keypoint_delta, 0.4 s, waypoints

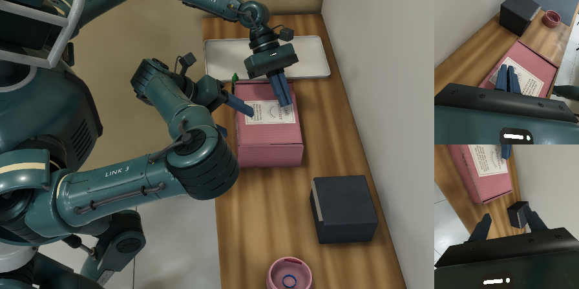R 36 835 794, 75 65 10, 65 -76 2, 70. L 157 906 928, 34 63 -70, -90 0 -44, 3. Base. Camera 1007, 0 75 66, 100 0 0

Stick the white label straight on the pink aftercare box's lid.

R500500500 L455458548478499480563499544 B500500500
